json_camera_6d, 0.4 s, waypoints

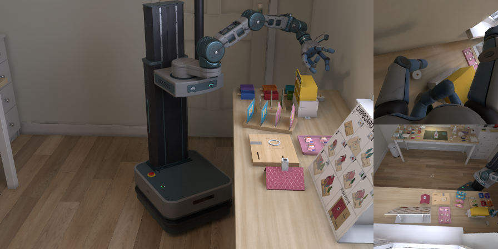R 656 -272 2217, 32 87 -37, -91 18 -37, 59, tips 0 -39 158, 125 0 136, 0 39 158, 24 0 98. Base. Camera 856, -2 -91 -42
{"arm": {"position": [0.656, -0.272, 2.217], "rotation": [0.257, -0.454, -0.853, -0.912, 0.179, -0.370], "gripper": 0.059, "thumb": [0.000, -0.039, 0.158], "index": [0.125, 0.000, 0.136], "middle": [0.000, 0.039, 0.158], "ring": [0.024, 0.000, 0.098]}, "base": [0.000, 0.000, 0.000]}

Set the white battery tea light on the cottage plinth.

{"arm": {"position": [0.671, -0.170, 2.262], "rotation": [0.226, -0.447, -0.866, -0.927, 0.176, -0.332], "gripper": 0.059, "thumb": [0.000, -0.039, 0.158], "index": [0.126, 0.000, 0.136], "middle": [0.000, 0.039, 0.158], "ring": [0.024, 0.000, 0.098]}, "base": [0.000, 0.000, 0.000]}
